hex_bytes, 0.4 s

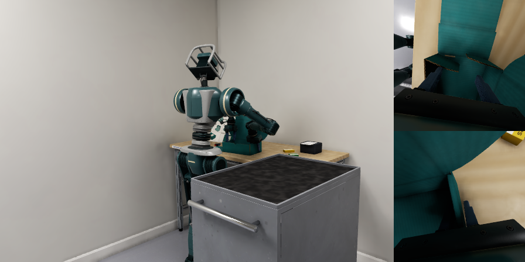R 445 503 2375, 27 93 26, 75 -4 -66, 22. L 258 444 2497, -3 100 1, 73 2 69, 77. Base. Camera 533, 0 14 99, 100 3 0

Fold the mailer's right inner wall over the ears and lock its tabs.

7FA800800800800800D3F8008008008008008004A8800800800
